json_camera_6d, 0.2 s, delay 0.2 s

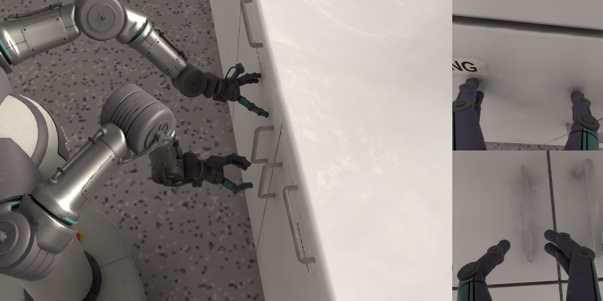R 40 50 1119, 88 13 46, -15 -84 53, 34, tips 0 -23 96, 8 22 97, -8 22 97. L 74 -119 1207, 88 14 46, 14 83 -53, 83, tips 0 50 96, 8 -52 96, -8 -49 97. Camera 1601, 3 -54 -84
{"right": {"position": [0.040, 0.050, 1.119], "rotation": [-0.453, 0.533, 0.715, -0.148, -0.835, 0.529], "gripper": 0.034, "thumb": [0.000, -0.023, 0.096], "index": [0.008, 0.022, 0.097], "middle": [-0.008, 0.022, 0.097]}, "left": {"position": [0.074, -0.119, 1.207], "rotation": [0.456, -0.534, -0.712, 0.142, 0.833, -0.535], "gripper": 0.083, "thumb": [0.000, 0.050, 0.096], "index": [0.008, -0.052, 0.096], "middle": [-0.008, -0.049, 0.097]}}

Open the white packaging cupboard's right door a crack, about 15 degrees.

{"right": {"position": [0.042, 0.049, 1.120], "rotation": [-0.449, 0.531, 0.719, -0.142, -0.837, 0.529], "gripper": 0.034, "thumb": [0.000, -0.024, 0.096], "index": [0.008, 0.022, 0.097], "middle": [-0.008, 0.022, 0.097]}, "left": {"position": [0.079, -0.121, 1.208], "rotation": [0.449, -0.534, -0.716, 0.138, 0.834, -0.535], "gripper": 0.083, "thumb": [0.000, 0.050, 0.096], "index": [0.008, -0.047, 0.098], "middle": [-0.008, -0.049, 0.097]}}
